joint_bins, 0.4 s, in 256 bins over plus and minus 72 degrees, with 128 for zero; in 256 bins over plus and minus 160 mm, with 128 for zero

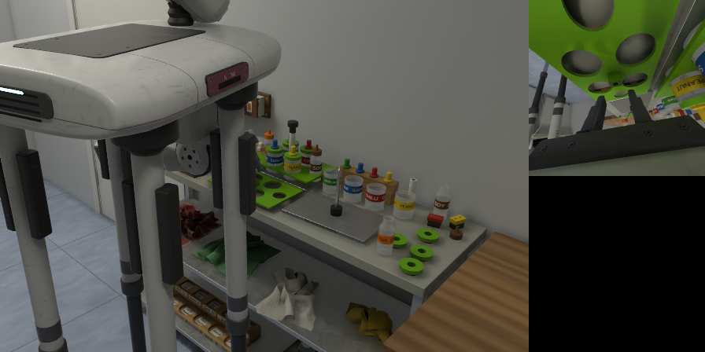R joints -86 74 84 122 62 89 68, 570 33 71, -18 -62 -76, 96 -28 0, 39. Torso joints 599. Base. Camera -710 -616 709, 82 39 -42, 44 -90 2

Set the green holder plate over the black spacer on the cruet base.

127 126 132 127 132 127 131 91 128 128 128 128
